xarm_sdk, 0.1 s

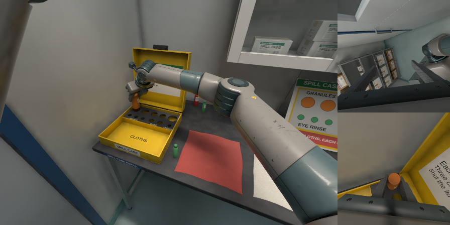R 824 169 117, 50 40 -77, 63 -77 0, 41. L 48 292 666, -63 24 -73, 63 -39 -67, 128. Base. Head -2 36. Camera 143 -2 508, 81 -3 -59, -4 -100 0
right.set_servo_cartesian([823.6, 169.2, 117.5, 179.8, -39.9, 39.4])
right.set_gripper_position(272)
left.set_servo_cartesian([48.5, 292.2, 665.8, -137.6, 5.4, 63.1])
left.set_gripper_position(850)
base.move(0.0, 0.0, 0.0)
head.move(-2.1, 36.0)

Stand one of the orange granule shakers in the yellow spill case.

right.set_servo_cartesian([825.3, 171.1, 105.3, 179.8, -40.1, 39.3])
right.set_gripper_position(251)
left.set_servo_cartesian([48.4, 291.9, 665.9, -137.6, 5.4, 63.1])
base.move(-0.1, 0.1, 0.0)
